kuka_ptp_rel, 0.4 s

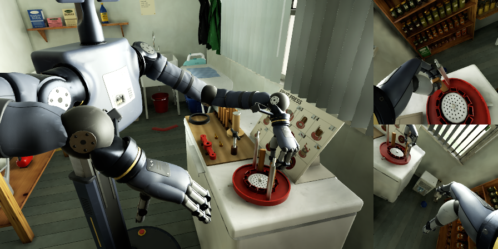R joints -2 108 -2 128 96 -39 10, 430 -311 326, 0 0 -100, 87 50 0, 96, tips 15 -12 123, 21 106 124, 4 106 125, -13 107 122, -28 104 102. L joints 50 25 -40 68 75 -73 -27, 616 120 162, -20 -16 -97, -60 80 -1, 5, tips 15 -37 125, 24 -58 125, 6 -57 125, -10 -43 56, -22 -42 51. Torso joints 840. Base. Camera 579 -576 667, -33 82 -46, 93 35 -5

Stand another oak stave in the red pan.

R: PTP_REL {A1 0.09, A2 0.03, A3 -0.05, A4 0.08, A5 -0.04, A6 0.00, A7 0.09}
L: PTP_REL {A1 -0.95, A2 -0.07, A3 0.26, A4 -0.66, A5 0.30, A6 0.87, A7 -1.29}
L: GRIP(0.0)
